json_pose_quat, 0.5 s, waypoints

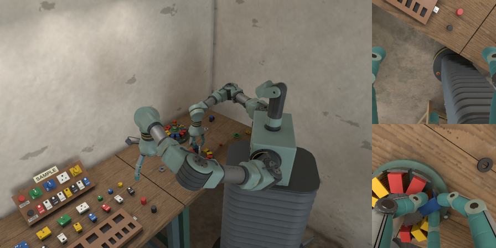R 422 -290 81, 1 5 -100, -49 -87 -5, 18, tips 0 -19 146, 13 7 146, -16 9 146. L 490 262 380, 0 0 -100, 50 -86 0, 142, tips 0 82 147, 71 -41 147, -71 -41 147. Base. Camera 145 1078 1159, 20 -81 -55, -97 -23 -2
{"right": {"position": [0.422, -0.290, 0.081], "rotation": [0.024, -0.967, 0.255, 0.001], "gripper": 0.018, "thumb": [0.000, -0.019, 0.146], "index": [0.013, 0.007, 0.146], "middle": [-0.016, 0.009, 0.146]}, "left": {"position": [0.490, 0.262, 0.380], "rotation": [0.002, 0.965, 0.261, -0.001], "gripper": 0.142, "thumb": [0.000, 0.082, 0.147], "index": [0.071, -0.041, 0.147], "middle": [-0.071, -0.041, 0.147]}, "base": [0.000, 0.000, 0.000]}

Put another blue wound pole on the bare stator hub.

{"right": {"position": [0.422, -0.290, 0.090], "gripper": 0.003, "thumb": [-0.001, -0.007, 0.141], "index": [0.007, 0.003, 0.143], "middle": [-0.005, -0.003, 0.139]}, "base": [0.000, 0.000, -0.001]}
